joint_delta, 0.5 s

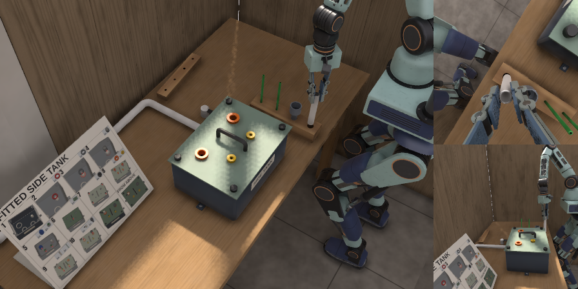R joints 33 32 65 145 -50 32 -63, 260 139 193, -7 7 -100, 68 74 0, 20. Torso joints 339. Base. Camera -113 1239 1324, 36 -52 -78, -82 -57 -1

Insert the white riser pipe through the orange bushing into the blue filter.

R576448689378707653493480 B500500500
